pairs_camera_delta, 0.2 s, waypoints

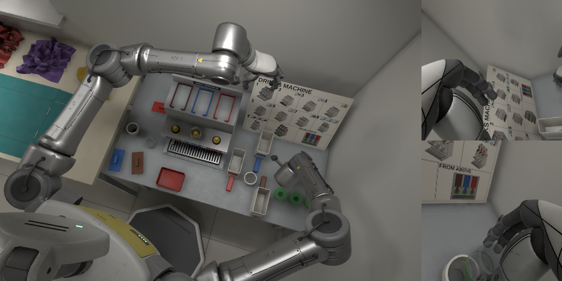R 370 137 1187, 1 32 95, 91 -40 13, 39, tips 14 23 134, 26 77 135, 6 78 135, -11 45 61. L 156 -174 858, 0 33 94, -99 11 -4, 67, tips 12 -9 134, 26 -92 136, 7 -93 135, -11 -44 71. Base. Camera 1271, 0 -33 -94

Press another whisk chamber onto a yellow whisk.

R: position x=-92 y=-44 z=-24 rotation rx=-0.5 ry=+0.8 rz=+3.3 grip=-15 thumb thumb_x=+4 thumb_y=+41 thumb_z=-15 index index_x=-3 index_y=-22 index_z=-7 middle middle_x=+0 middle_y=-22 middle_z=-8 ring ring_x=+0 ring_y=+1 ring_z=-1 | L: position x=+0 y=+0 z=+0 rotation rx=+0.3 ry=+0.3 rz=+0.2 grip=-1 thumb thumb_x=-1 thumb_y=+1 thumb_z=+0 index index_x=+0 index_y=+0 index_z=+0 middle middle_x=+0 middle_y=+0 middle_z=+0 ring ring_x=+0 ring_y=+0 ring_z=+0 | base forward=+0 left=+0 turn_left=-0.1
